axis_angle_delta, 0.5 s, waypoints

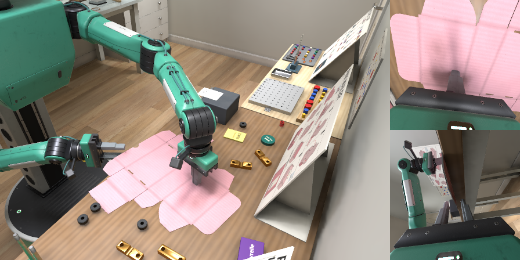R 492 -14 1, 86 51 0, -1 0 -100, 29. L 768 -1 14, 1 0 -100, -97 25 -1, 0. Base. Camera 1023 -470 632, -38 68 -63, 86 51 2

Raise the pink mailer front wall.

right position: 0.4 0.3 -0.1; rotation: -1.00 0.06 0.00 0.5; gripper: 0.0
left position: -2.2 0.3 -0.5; rotation: 0.23 0.96 -0.15 0.7
base: 0.0 0.0 0.0
